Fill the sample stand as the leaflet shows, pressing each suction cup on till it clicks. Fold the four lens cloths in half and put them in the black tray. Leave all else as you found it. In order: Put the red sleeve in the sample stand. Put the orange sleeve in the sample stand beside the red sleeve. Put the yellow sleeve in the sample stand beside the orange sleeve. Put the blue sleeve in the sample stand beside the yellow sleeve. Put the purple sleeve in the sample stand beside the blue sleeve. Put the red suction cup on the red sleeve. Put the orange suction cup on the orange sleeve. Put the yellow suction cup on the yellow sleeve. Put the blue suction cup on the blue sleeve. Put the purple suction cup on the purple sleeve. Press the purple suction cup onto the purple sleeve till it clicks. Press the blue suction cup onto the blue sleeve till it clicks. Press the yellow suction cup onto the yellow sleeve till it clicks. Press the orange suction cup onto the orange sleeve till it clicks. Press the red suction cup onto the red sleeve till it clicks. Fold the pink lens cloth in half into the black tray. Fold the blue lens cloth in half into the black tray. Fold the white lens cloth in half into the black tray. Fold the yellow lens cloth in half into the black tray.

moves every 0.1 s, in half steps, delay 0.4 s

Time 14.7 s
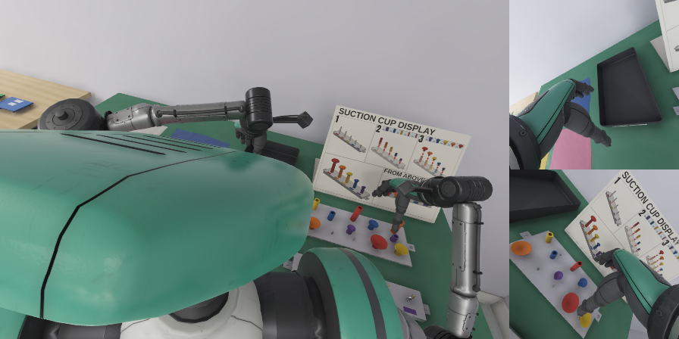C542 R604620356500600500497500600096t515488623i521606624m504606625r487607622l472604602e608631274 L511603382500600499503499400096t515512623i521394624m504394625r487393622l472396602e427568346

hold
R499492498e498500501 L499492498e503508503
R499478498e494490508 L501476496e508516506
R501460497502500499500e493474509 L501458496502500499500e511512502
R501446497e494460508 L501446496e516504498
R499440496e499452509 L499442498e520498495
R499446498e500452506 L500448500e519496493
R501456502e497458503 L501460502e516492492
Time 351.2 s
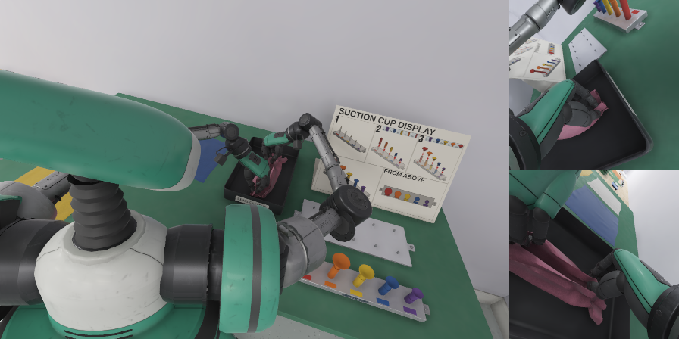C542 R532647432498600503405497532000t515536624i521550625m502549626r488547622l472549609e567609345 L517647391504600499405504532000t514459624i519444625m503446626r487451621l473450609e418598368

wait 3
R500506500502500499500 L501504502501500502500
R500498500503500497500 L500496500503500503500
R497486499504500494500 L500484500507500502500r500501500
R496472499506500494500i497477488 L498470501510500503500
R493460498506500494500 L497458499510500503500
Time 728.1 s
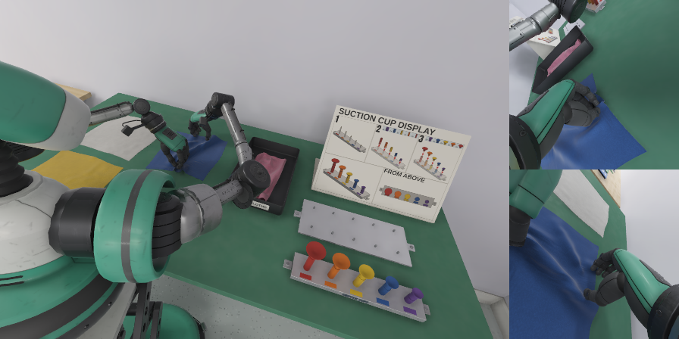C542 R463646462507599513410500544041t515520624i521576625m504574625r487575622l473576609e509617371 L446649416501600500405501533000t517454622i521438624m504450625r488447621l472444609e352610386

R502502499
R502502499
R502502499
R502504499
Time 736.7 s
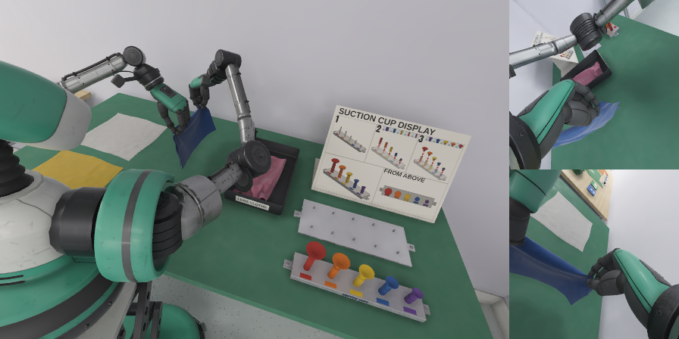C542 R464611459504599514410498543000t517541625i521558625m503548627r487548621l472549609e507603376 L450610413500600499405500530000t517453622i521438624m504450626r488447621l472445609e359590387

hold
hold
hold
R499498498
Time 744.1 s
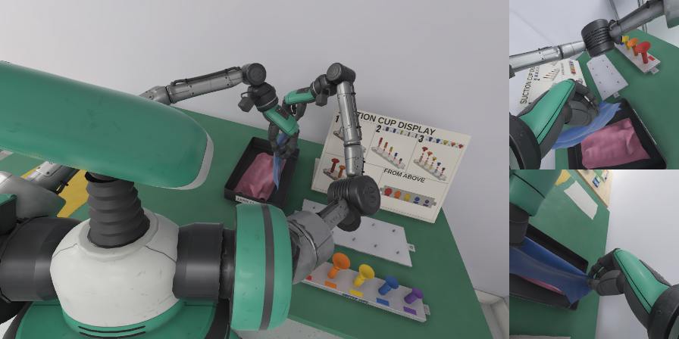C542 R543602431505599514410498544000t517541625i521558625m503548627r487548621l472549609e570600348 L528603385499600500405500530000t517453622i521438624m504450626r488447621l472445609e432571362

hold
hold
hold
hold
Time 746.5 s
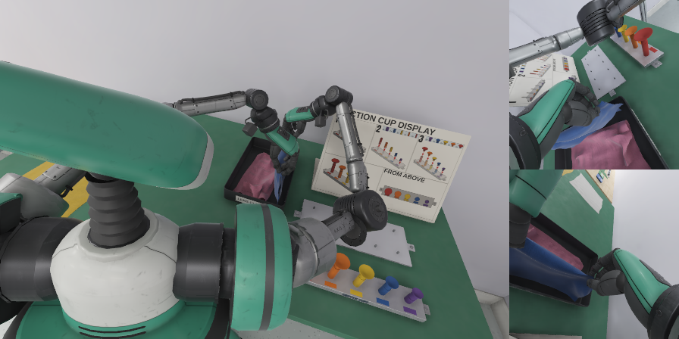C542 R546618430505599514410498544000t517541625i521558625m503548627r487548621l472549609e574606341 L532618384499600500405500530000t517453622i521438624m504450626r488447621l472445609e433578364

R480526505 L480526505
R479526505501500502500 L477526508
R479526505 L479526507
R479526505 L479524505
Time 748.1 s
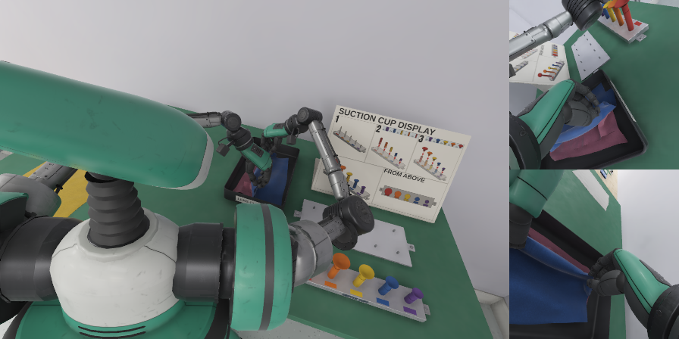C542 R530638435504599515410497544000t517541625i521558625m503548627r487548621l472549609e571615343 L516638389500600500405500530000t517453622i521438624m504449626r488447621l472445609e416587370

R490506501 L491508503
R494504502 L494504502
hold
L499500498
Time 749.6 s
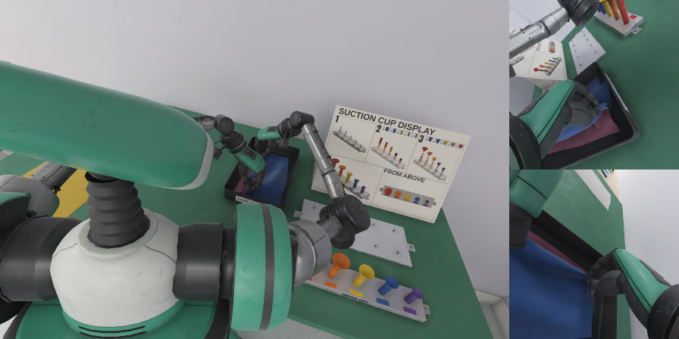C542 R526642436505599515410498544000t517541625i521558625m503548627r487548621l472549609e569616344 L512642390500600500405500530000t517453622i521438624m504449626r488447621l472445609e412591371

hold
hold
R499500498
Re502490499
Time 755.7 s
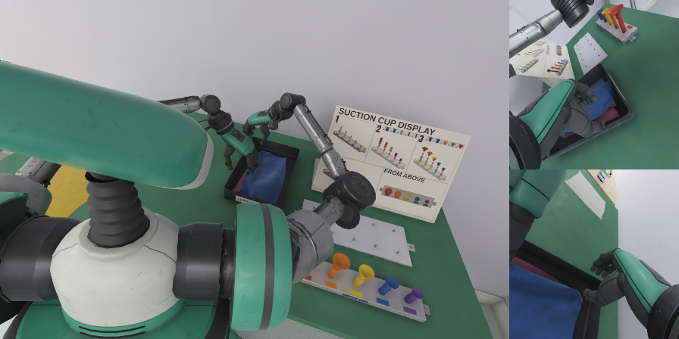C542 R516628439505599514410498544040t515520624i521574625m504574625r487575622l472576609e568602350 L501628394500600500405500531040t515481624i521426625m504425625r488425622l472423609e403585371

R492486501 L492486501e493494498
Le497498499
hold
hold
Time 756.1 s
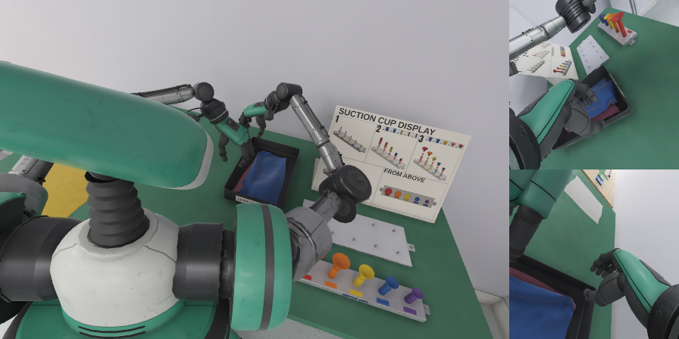C542 R512621440505599514410498544040t515520624i521574625m504574625r487575622l472576609e566600353 L497621396500600500405500530040t515481624i521426625m504425625r488425622l472423609e400582370

hold
hold
hold
hold
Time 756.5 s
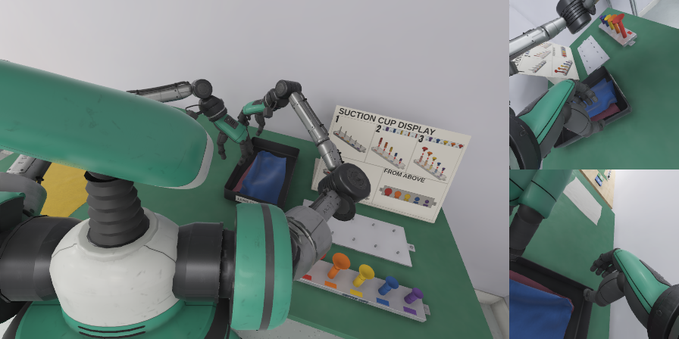C542 R511620440505599514410498544040t515520624i521574625m504574625r487575622l472576609e565599354 L496620396500600500405500530040t515481624i521426625m504425625r488425622l472423609e400581370

B501502500
B503509500
B507520500
B510531500
B513541500
B516549500
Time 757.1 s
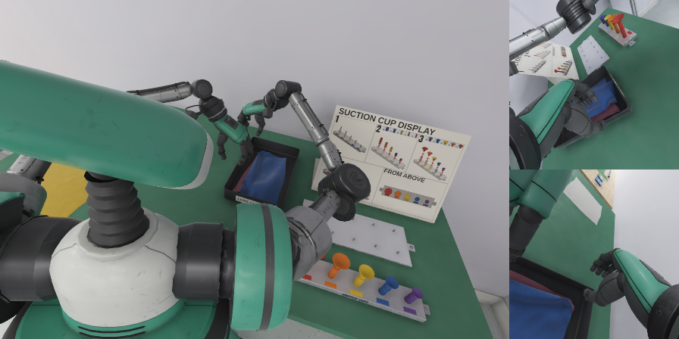C542 R511620440505599514410498544040t515520624i521574625m504574625r487575622l472576609e565599354 L496620396500600500405500530040t515481624i521426625m504425625r488425622l472423609e399581370

B519556500
B521561500
B522565500
B522567500
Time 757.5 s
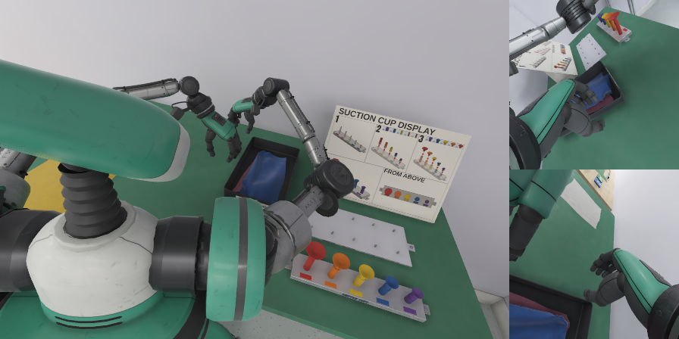C542 R500620443505599514410498544040t515520624i521574625m504574625r487575622l472576609e553599357 L485620400500600500405500530040t515481624i521426625m504425625r488425622l472423609e388581374

B522567500
B521564500
B520560501
B518554501
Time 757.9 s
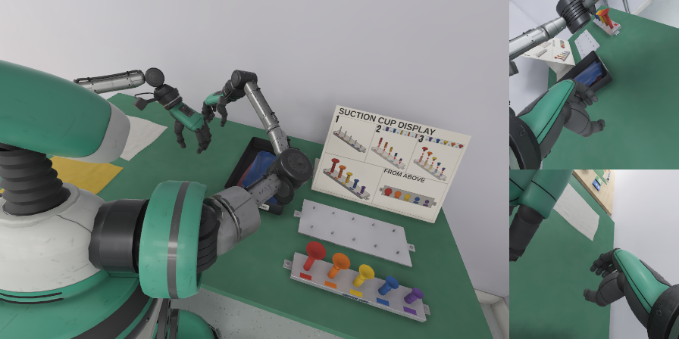C542 R475620451505599514410498544040t515520624i521574625m504574625r487575622l472576609e528599365 L460620407500600500405500530040t515481624i521426625m504425625r488425622l472423609e363581381

B516547500
B513538500
B509528500
B505517500
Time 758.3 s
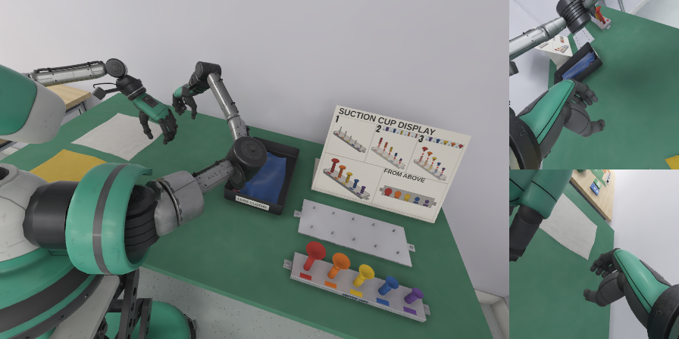C542 R447620459505599514410498544040t515520624i521574625m504574625r487575622l472576609e502599373 L432620415500600500405500530040t515481624i521426625m504425625r488425622l472423609e336581389

hold
hold
hold
hold
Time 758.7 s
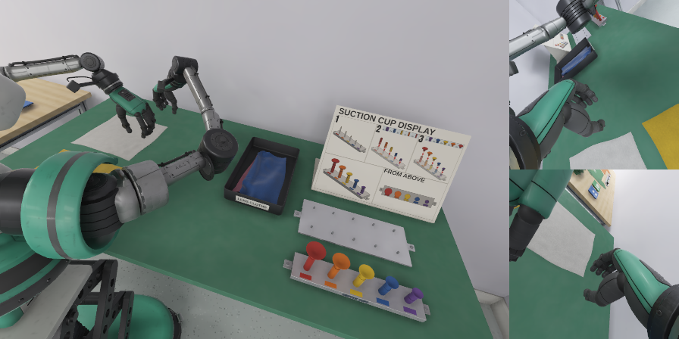C542 R430620465505599514410499544040t515520624i521574625m504574625r487575622l472576609e485599378 L415620421500600500404500530040t515481624i521426625m504425625r488425622l472423609e319581394

hold
L498498501
hold
hold
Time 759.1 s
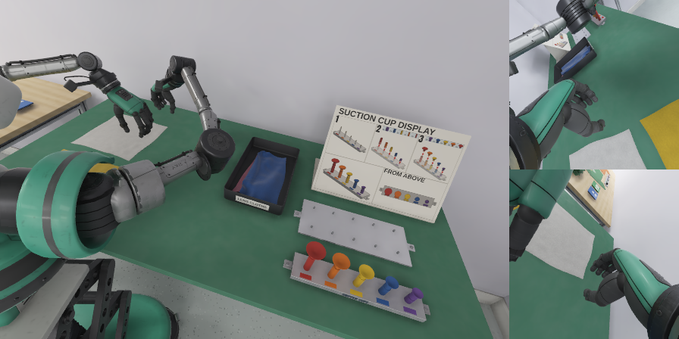C542 R430620465505599514410498544040t515520624i521574625m504574625r487575622l472576609e483599378 L415620421500600500405500530040t515481624i521426625m504425625r488425622l472423609e318581395

hold
hold
R491502503 L491502503
R480506509 L479506507
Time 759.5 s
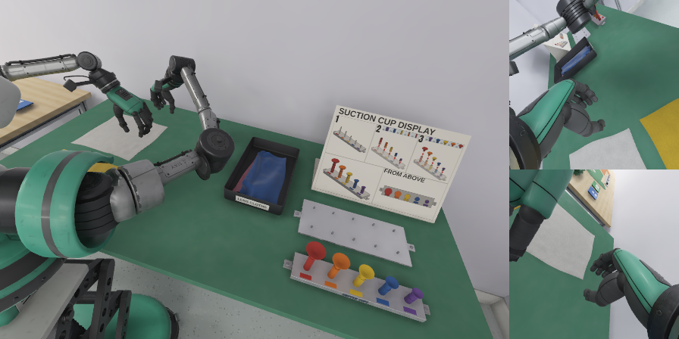C542 R429620465505599514410498544040t515520624i521574625m504574625r487575622l472576609e483599379 L414620421500600500404500530040t515481624i521426625m504425625r488425622l472423609e318581395

R464514517 L461514516
R449520524 L447520525
R440524528 L438522528499502498500
R437522531 L435522527e458516496
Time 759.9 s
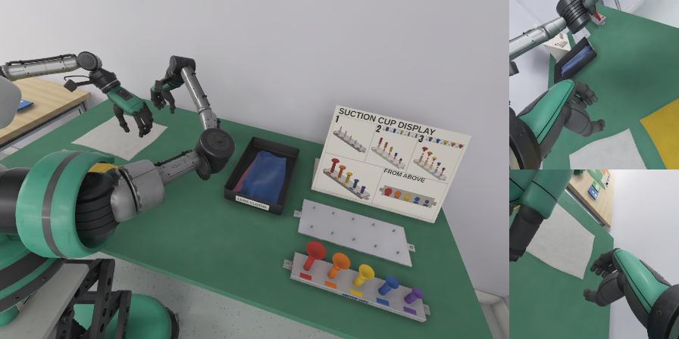C542 R429620465505599514410498544040t515520624i521574625m504574625r487575622l472576609e483599379 L414620421500600500405500530040t515481624i521426625m504425625r488425622l472423609e318581395

R437522531 L433524528e459512493
R437522531 L434524530500502500500e464512494
R436524529500500500500 L434524530
R436526529 L435526527
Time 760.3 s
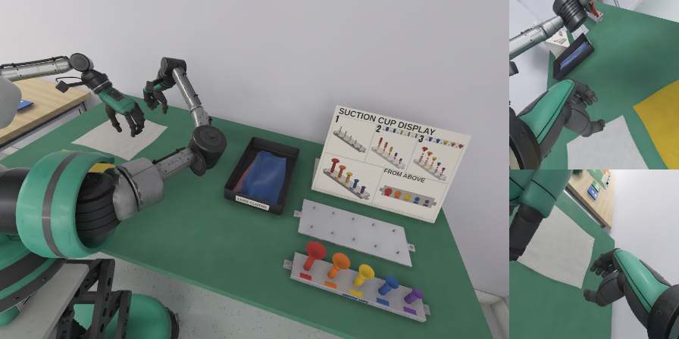C542 R420624470505599514410498544040t515520624i521574625m504574625r487575622l472576609e477600384 L404624426500600500405500530040t515481624i521426625m504425625r488425622l472423609e310585394

R444524528 L444524526
R455526522 L452526521
R467530516 L465530516
R479532512 L477532512
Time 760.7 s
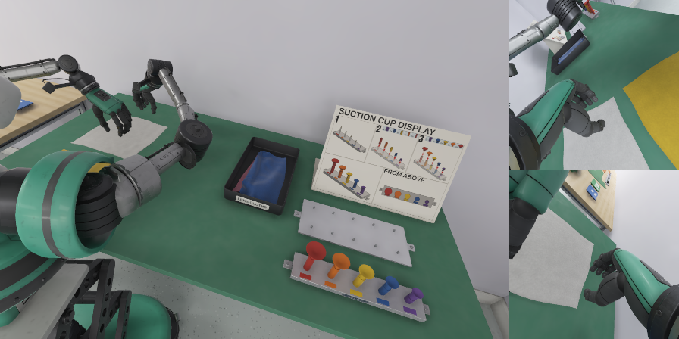C542 R407629476505599514410499544040t515520624i521574625m504574625r487575622l472576609e466601391 L391629432501600500405501532040t515481624i521426625m504425625r488425622l472423609e302588393

R484532510 L484534510
R486530509 L486532507e498508501
R489524506 L489524504500502500500
R492514503 L492514503
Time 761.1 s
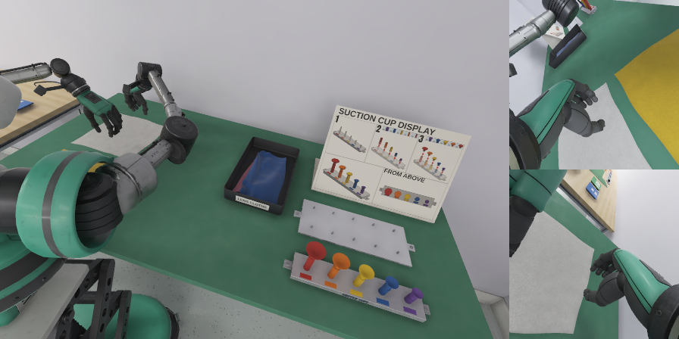C542 R397635481505599514410499544040t515520624i521574625m504574625r487575622l472576609e456602395 L381635436501600500405501532040t515481624i521426625m504425625r488425622l472423609e297592392

hold
R500502500 L500502500
hold
hold
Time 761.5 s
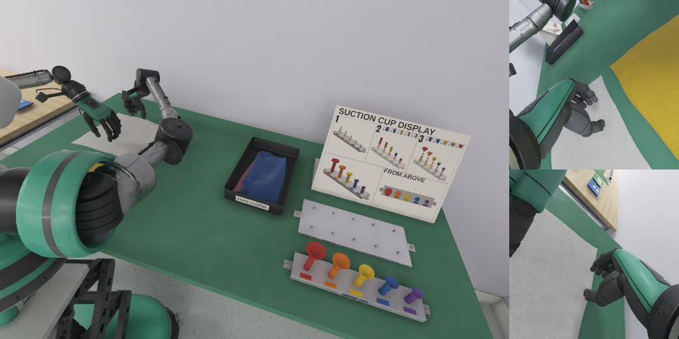C542 R394641483505599514410499544040t515520624i521574625m504574625r487575622l472576609e453604395 L378641438501600500405501532040t515481624i521426625m504425625r488425622l472423609e296594391

hold
hold
hold
R500500500 L500500500
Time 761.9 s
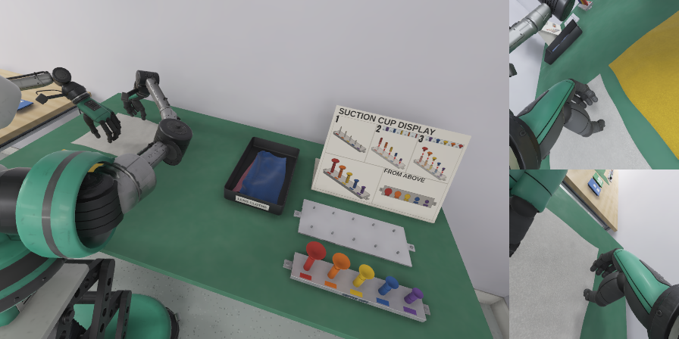C542 R393642483505599514410499544040t515520624i521574625m504574625r487575622l472576609e452605395 L377642438501600500405501532040t515481624i521426625m504425625r488425622l472423609e296595391

R500504500 L499504498
R498510501 L499510498
R498514501 L499514496
R496514501 L499516496
R496514499 L497516497
R497510499 L497512497498498501500
R499506498 L499508498
R500502500500502500500
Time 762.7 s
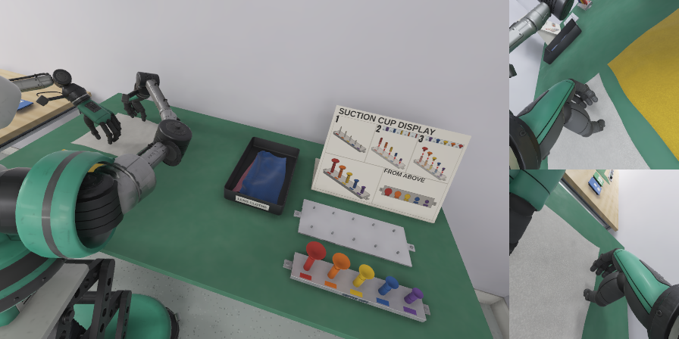C542 R393644484505599514410499544040t515520624i521574625m504574625r487575622l472576609e452606395 L377644438501600500405501532040t515481624i521426625m504425625r488425622l472423609e296596391

hold
hold
hold
R500502500 L499502498
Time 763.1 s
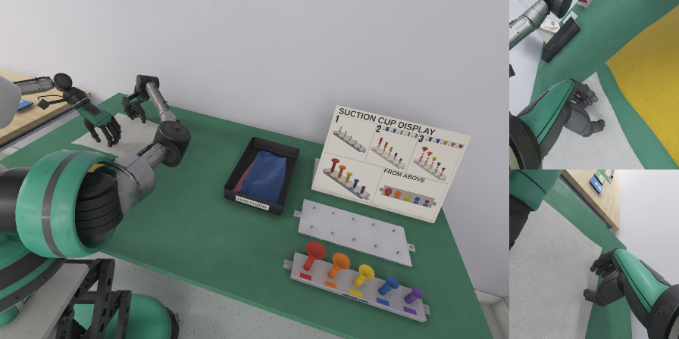C542 R393646484505599514410499544040t515520624i521574625m504574625r487575622l472576609e452607395 L377647438501600499405501532040t515481624i521426625m504425625r488425622l472423609e295597391

R500506500 L500506500
R500508500 L500508500
R501508502 L500508500
R501508502 L499510498
R500508500 L499510498
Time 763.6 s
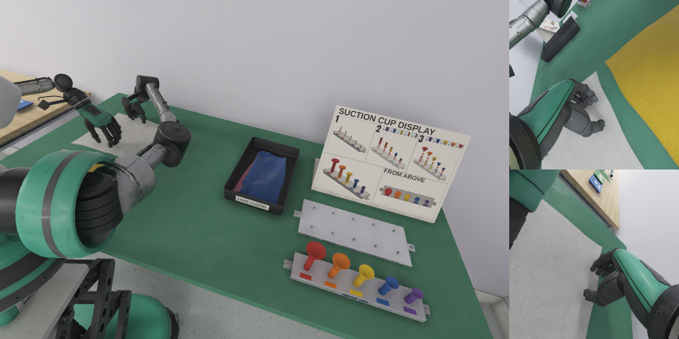C542 R393647484506599514410499545040t515520624i521574625m504574625r487575622l472576609e452607395 L377647437501600499405501532040t515481624i521426625m504425625r488425622l472423609e295597391

R500512500 L500512500
L500514500
R503512501
Lt500499500
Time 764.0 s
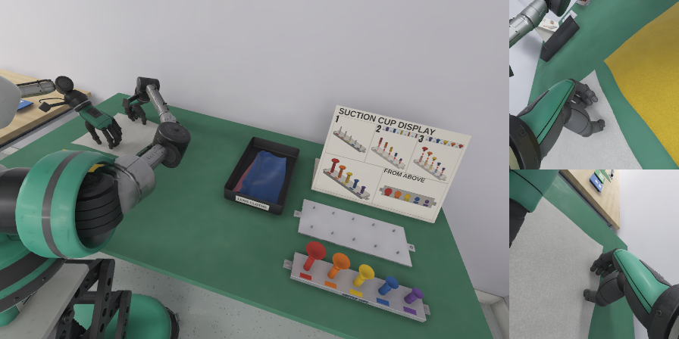C542 R393648484505599514410499544040t515519624i521574625m504574625r487575622l472576609e451608395 L377649438501600499405501532040t515481624i521426625m504425625r488425622l472423609e295598391

L498512501
Rt502500501 Li501499500
Li501499501
hold
R501514504t502500500 Lt500499501
hold
Li501498500
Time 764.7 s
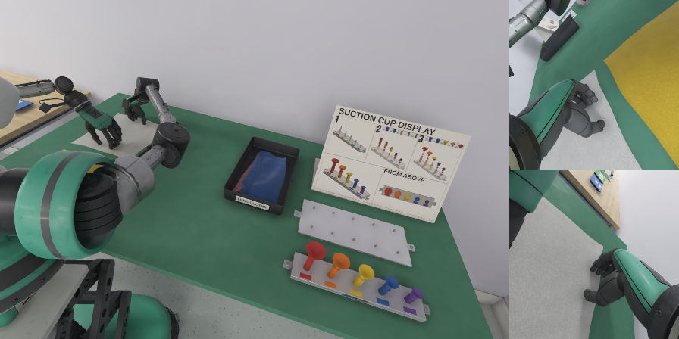C542 R393648484506599514410499545040t514519624i521574625m504574625r487575622l472576609e451608395 L377649437501600500405501531040t515481624i521426625m504425625r488425622l472423609e295598391

hold
Rt503501500
Lt501499500
L500512500500502500500i500499500
R503512501 L500512500501502502500
hold
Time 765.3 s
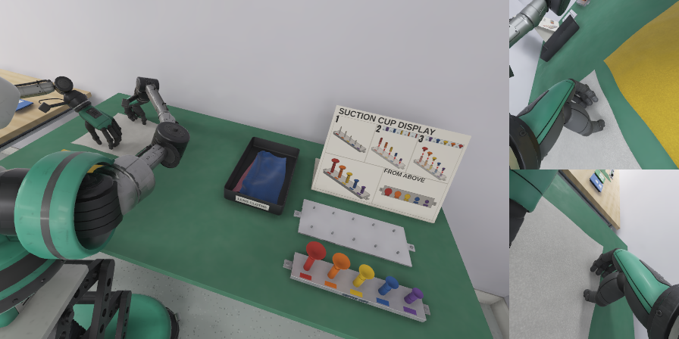C542 R393648484506599514410499544040t514519624i521574625m504574625r487575622l472576609e450608395 L377649437501600500405501531040t515481625i521426625m504425625r488425622l472423609e295598391

Ri500501501
R503514501 L501512502498500501500t501499499
hold
Ri500502500
R503514503497500499500t503501501 L498510501
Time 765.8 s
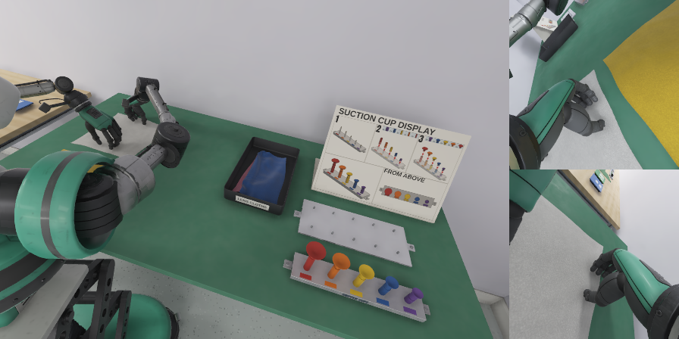C542 R393648484506599514410499544040t514519624i521574625m504574625r487575622l472576609e451608395 L377649437500600501405500532040t515481625i521426625m504425625r488425622l472423609e295598391

L498512501m500500501
Rt503501501 Lt500500501i500498501
R501514502t503501500 Lt499501501
hold
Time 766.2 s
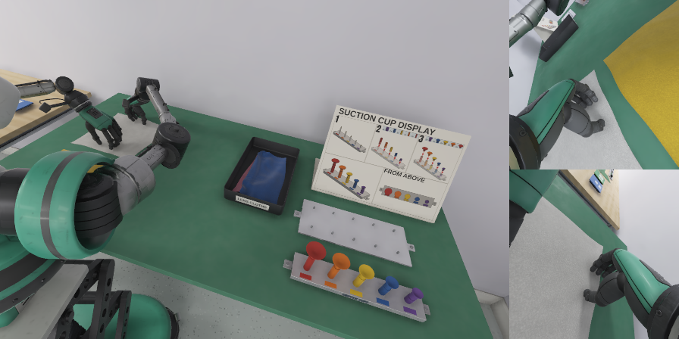C542 R393648484505599515410498544040t515519624i521574626m504574625r487575622l472576609e451608395 L377649437500600500405500532039t516480624i521426625m504426625r488425622l472423609e296598391

hold
hold
Ri499500500 Ll500501500
Lt499501500
Rt501506500i500495500m500495500r500495500l500494500 Lt499495500i500505500m500505500r500506500l500504500
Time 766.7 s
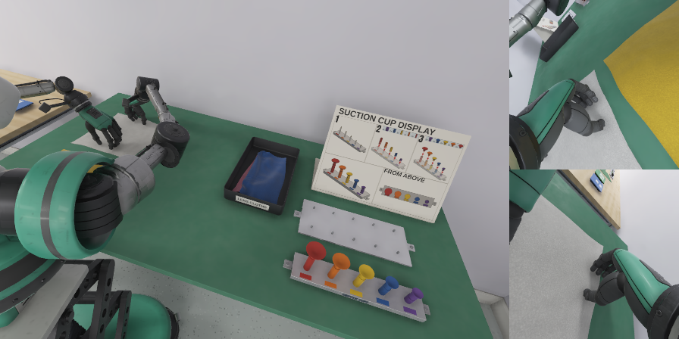C542 R393648484506599514410499544040t515519625i521575625m504574625r487575622l472576609e450607395 L377649437500600500405500532039t515480625i521426625m504426625r488425622l472423609e295598391

Rt500506500 L499512503l500504500
Ri501494500m500495500r500495500l500494500 L499512503498500501500t500494500i500505500m500505500r500506500l500504500
Rt500507500i500493500m500494500r500494500l500495500 Lt500494500i500506500m500506500r500506500l500505500
R501514502501500502500i500493500l500495500 Lt500493500i500507500m500506500r500506500l500505500
R503514501t500509499i500492499m500494499r500494500l500495500 Lt500493499i500503499m500506499r500506500l500506500
R503514503t501505499i500491499m500494500r500494500l500495500 L496514501500500500500t500491499m500506500r500506500l501506500
R501514504499500503500i500493500m500495500r500494500l500495500 Lt500492499m500505500r500506500l501506500
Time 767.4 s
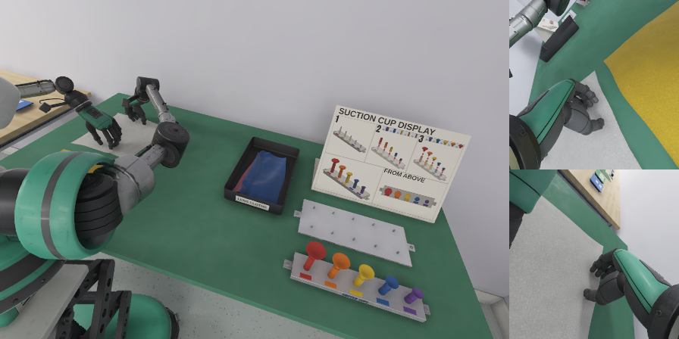C542 R393648484506599514410499544035t515520625i521572626m504569626r487569622l472570609e450608395 L377649437501600500405501532034t515478625i521428626m504430626r488432622l472428609e296598391

Rm500495500r500494500l500495500 Li500502500m500505500r500506500l500506500
Ri500494500m500495500r500494500l500495500 L501512502t501493499m500506499r500506500l500506500
R501512504501500502500i500493500m500495500r500494500l500495500 L503512501497500499500t501493500m500506500r500506500l500506500
Ri500493499m500495500r500494500l501495500 Lm500505500r500506499l500506500
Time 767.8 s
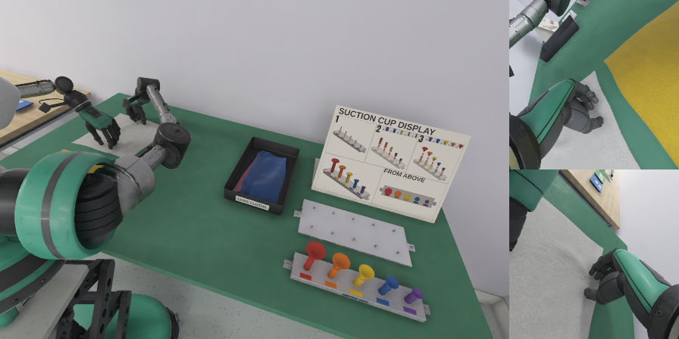C542 R393648484505599514410498544025t514522625i521563625m504561625r487561622l472563609e451608395 L377649437501600500405501531024t514473625i521429625m504438626r488440622l472436610e295598391

R503514501501500502500i500492499m500495500r500494500l501495500 L501512502t501491499m500505500r500506499l500506500
R504514501i500492499m500495500r500494499l500495500 Lt501489499m500505500l500506500
Ri500491498m500494500l500495500 Li500499500m500505500l500505500
R504516501t501508499i500493498m500498499 Lt500488499m500505500r500501500
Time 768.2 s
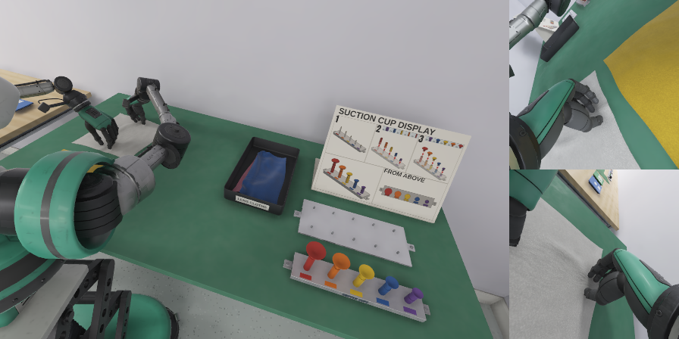C542 R392648484504599515410497544018t515523625i521557626m504555625r487554622l472557609e451608395 L376649437501600500405501531019t514471626i521430626m504445625r488448622l472443610e295598391

Rt501514498i500494498m501498499 L504512501t500486498
Rt502520496i499493497m501496498 L504510501t500485498
R501514504t502522495i499492497 Lt501485497i500503500r500495500l500496500
Ri499494497m500496498 L503512501t502483495i500507499m500503499l500495500
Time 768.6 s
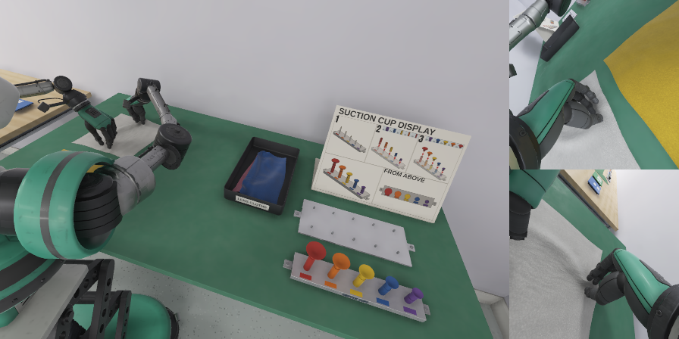C542 R392648484503599515410496544009t515524624i521548625m504548626r487547621l472550609e452609395 L376649438501600500405501531013t515469627i521430626m504451626r488452621l472450610e295598391

R497512503501498502500t502519495i499493497m500496499 Lt502476492i500511498m500504498r500498500l500498500
Rt502520494m500497499 Lt503475491i500510497m501505497
Lr500502500
Lt501485494
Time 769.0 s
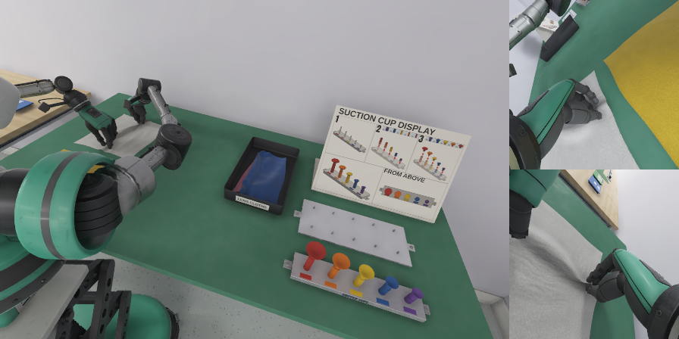C542 R393648484504599515411497545000t515531624i521544624m505545624r487547621l472549609e452609395 L377649437501600500405501531005t514462626i521431626m504453626r488450621l472449610e295598391

Li499505499
L500506500
R499510503 L500502500
R501504502498500501500 L500496500
R501494502 L501488502
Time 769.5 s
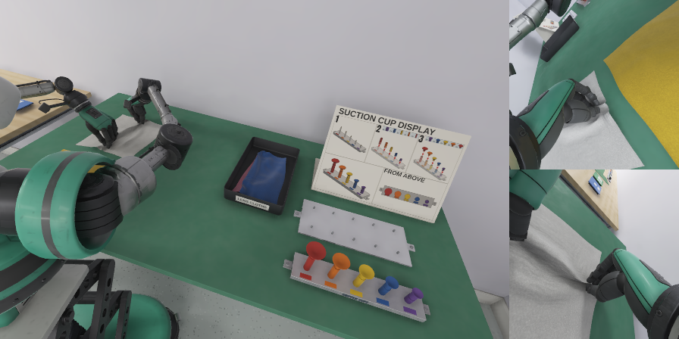C542 R393648484503599515410496544000t515531624i520545624m504544624r487547621l472549609e452609395 L377649438501600500405501531000t516452624i522437624m505455625r488450621l472448610e295599391

R500486500 L501480502
R501478497500500500500 L502476499
R503474497499500498500t502514496i500495498m500499499 L503474497
R503468497t501509498i501497499m500501500 L504470499501498502500
R503462497m500500501 L504462499
